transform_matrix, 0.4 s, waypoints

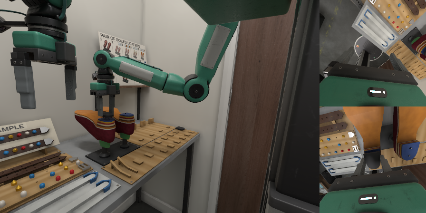R 502 -63 204, 0 0 -100, 2 -100 0, 45. L 340 193 301, 0 0 -100, 50 -86 0, 110. Base. Camera -37 343 353, 55 -82 -18, -83 -56 5
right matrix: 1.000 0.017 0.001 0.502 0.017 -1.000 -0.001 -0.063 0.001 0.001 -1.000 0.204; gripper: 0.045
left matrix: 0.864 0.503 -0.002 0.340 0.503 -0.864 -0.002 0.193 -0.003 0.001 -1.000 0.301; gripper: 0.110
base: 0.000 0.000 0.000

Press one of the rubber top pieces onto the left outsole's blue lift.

right matrix: 1.000 0.017 0.002 0.503 0.017 -1.000 0.001 -0.063 0.002 -0.001 -1.000 0.198; gripper: 0.034
left matrix: 0.864 0.503 -0.001 0.340 0.503 -0.864 -0.002 0.193 -0.002 0.001 -1.000 0.300
